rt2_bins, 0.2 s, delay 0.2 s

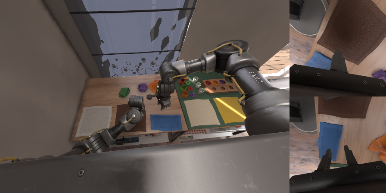R 431 -146 922, 0 0 -100, 96 28 0, 36. L 406 11 842, 0 1 -100, 96 28 0, 0. Base. Head -6 57. Camera 120 -7 1545, 54 -5 -84, -10 -99 0

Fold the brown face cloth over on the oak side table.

0 128 128 128 128 128 128 171 128 128 128 128 128 128 254 128 128 144 128 128
